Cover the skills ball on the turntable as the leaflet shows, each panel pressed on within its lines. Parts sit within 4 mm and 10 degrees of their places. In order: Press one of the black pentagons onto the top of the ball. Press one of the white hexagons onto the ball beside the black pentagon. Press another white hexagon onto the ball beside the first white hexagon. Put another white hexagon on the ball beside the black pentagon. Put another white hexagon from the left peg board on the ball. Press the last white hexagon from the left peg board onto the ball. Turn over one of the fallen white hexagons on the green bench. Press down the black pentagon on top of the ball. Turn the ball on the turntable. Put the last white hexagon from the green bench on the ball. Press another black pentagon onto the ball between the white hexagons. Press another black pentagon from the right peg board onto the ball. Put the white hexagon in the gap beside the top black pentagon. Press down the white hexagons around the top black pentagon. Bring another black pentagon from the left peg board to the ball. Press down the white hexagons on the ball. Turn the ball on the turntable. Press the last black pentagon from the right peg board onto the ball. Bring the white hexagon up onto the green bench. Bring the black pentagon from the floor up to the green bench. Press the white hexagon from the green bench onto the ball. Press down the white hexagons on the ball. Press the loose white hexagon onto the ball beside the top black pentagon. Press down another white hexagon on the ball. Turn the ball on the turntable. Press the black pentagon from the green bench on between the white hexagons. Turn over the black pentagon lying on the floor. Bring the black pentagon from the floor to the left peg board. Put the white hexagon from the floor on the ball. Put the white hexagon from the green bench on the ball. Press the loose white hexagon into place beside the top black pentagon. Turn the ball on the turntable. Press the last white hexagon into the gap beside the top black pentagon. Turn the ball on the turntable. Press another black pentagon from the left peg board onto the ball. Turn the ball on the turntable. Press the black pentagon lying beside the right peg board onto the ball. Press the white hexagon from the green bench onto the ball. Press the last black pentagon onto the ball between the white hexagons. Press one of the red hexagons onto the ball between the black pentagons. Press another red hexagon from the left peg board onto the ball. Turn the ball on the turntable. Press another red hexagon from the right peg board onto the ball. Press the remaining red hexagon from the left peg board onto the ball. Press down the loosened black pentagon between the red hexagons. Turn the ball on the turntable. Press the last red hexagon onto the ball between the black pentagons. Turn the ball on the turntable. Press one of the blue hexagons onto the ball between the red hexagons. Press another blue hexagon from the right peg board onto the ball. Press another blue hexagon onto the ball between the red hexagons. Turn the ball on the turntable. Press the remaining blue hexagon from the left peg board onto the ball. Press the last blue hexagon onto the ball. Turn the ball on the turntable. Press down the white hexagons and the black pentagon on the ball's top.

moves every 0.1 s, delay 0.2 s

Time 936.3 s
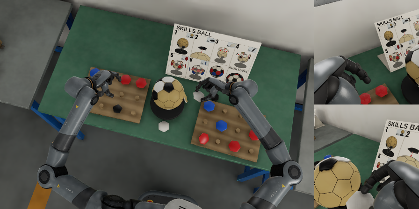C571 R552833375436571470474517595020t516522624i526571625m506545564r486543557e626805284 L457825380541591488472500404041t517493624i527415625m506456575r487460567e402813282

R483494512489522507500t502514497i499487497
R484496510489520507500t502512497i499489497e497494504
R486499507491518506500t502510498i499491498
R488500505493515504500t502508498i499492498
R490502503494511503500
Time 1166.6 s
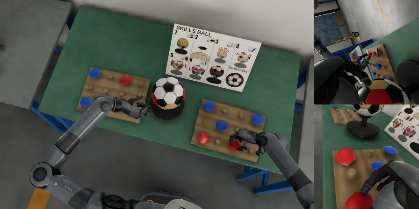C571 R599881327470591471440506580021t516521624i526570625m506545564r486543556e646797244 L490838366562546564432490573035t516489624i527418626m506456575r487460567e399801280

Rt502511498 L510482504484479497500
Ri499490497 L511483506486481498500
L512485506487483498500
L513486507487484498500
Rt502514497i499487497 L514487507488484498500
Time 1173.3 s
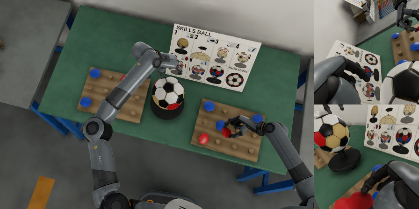C571 R587861340428561467471516594020t516521623i526571625m506544566r487542558e644800250 L518827400507600501402507481045t517495624i527411625m506456575r487460567e446791321

R478493523490514513500i499493499 L472514520496474492500t500497500i500503500m500500499
R477494522490514513500t501509498i499491498m500501499 L469517518495474493500t500503500i500501500m500499500
R476494522490513513500t502511498i499489498 L467519516494474493500t500500501i500502500m500499500e480505490
R476495522490513513500t502513498i499487497 L464521514494474493500t500498500m500500501e480505490
R475496522490513513500t502515497i499485496 L461524511494474493500t500496500e479505489
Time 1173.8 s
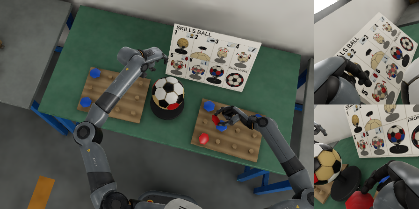C571 R574856353409535479489530595020t516521623i526571625m506544565r487542557e641805258 L505834412521598499426515435029t517485624i526422625m506456574r487460567e437796318

R475495521490513513500t503517497i499484496r500501499e493510511 L458528508493474494500t500493499i499508499m500501499r500500499
R475495520490514513500e493509510 L456530505493474494500t500498500i500501500m500500499r500499500
R475496518490514513500t503515497i499485496 L456532502493474494500
R475496517490513513500t502513498i499487497 L455535498493474494500r500500501
R477496515490513512500t502510498i499490497 L456536495493476495500t500501500m500500501
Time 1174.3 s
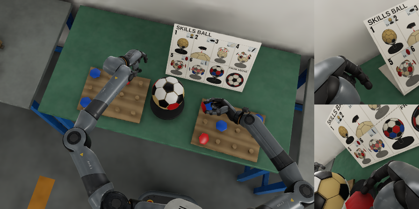C571 R561853366400508498502547588020t515521623i526571625m506545564r486543556e637810265 L484848418533594499469510406021t517480624i526429625m506456574r487460566e426798312

R479496512491512511500t502507499i500493498m500500499 L461534493493479496500
R481497510492510509500t502505499i500495499 L469530492494483497500
R484497508494508507500t502503500i500497500m500499502r500499502 L477526492496486498500
R487496506496505505500t501504499i500496499m500499503r500499503 L485521494497490499500
R490497504i500495499 L493516497498494499500
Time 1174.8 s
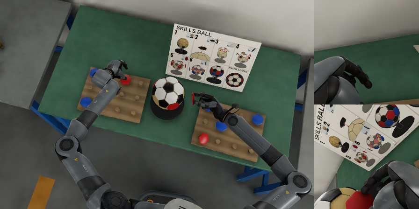C571 R548850375403488521509563577021t516521624i526571625m506545563r486543556e634808273 L462867416541591503511498401024t517482624i526426625m506456575r487460567e418804305

R493498503499501501500 L498509499
Rt501506499i500495499 L500504499500499500500
Rt501507499i499493499r500500499
Rt501508499m500500499
Rm500501498r500500498
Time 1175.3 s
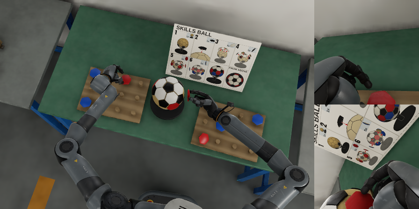C571 R544848377405484527509567574020t516521623i526571625m506544566r487542559e631805277 L458874414542591504521495402024t517482624i526426625m506456575r487460567e417807303

Rt501507499
R499499501t501506499i499494498 L501500500
R497497503500499500500t501505499 L505504501
R494495506499497500500t501504499i500495499m500499501r500500501 L509508502500499500500
R492495507498497500500t501506499 L509511502
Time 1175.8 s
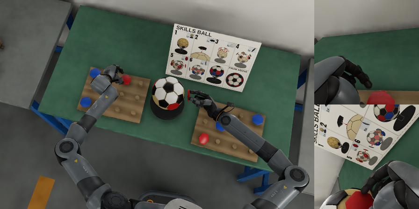C571 R544848377405484527509567574021t516521623i526571625m506545564r487542557e631805277 L458874414542591504522495402024t517482624i526426625m506456575r487460567e417807303

R493496506499498501500t501507499i499493499 L508511501500499500500
R494498503t501508499m500500499r500500499 L505508500500499500500
R497500501 L501506500
R498499500t501507499m500501499 L500505500
L500504499
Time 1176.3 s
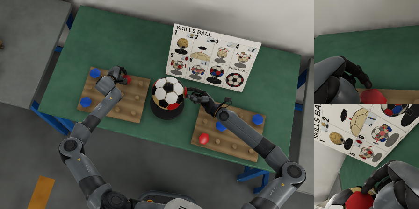C571 R540846380404483523505568573020t516521623i526571625m506544565r487542558e629805281 L462879415542591505523495403024t517482624i526426625m506456575r487460567e420810305

Rt501506499i499494498 L500503499
hold
Rt501505499m500499501r500500501 L500502500
Rt501507499 Lt500497500i500503500
Ri499493499 Lt500495499i500505499m500500499r500500499
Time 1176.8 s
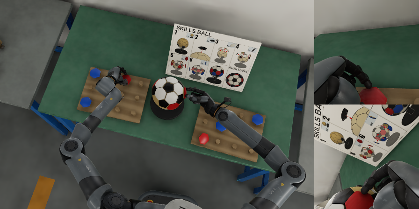C571 R539846380404483523506568573021t516521623i526571625m506545564r487542557e628804281 L462880415542591505523495403024t517481624i526426625m506456575r487460567e420811305

Rm500501499r500500499 Lt500488498i499511498m500500497r500500497
Lt501481496i499517495
Rr500501499 Lt501481496i499517495m500500497r500500497
Lm500500497r500500497
Lm500500497r500500497
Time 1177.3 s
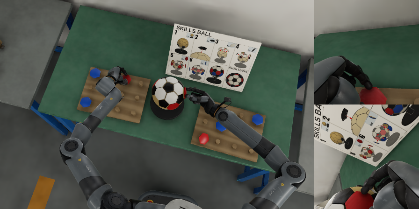C571 R539846380404483523506568573021t516521623i526571625m506545564r486542557e628804281 L462880415542591505523495403020t517479623i526429625m506456573r487460565e420811305

Lm500500497r500500497
Lm500500497r500500497
hold
R500500500499499500500 Lt502482496m500500497r500499497
hold
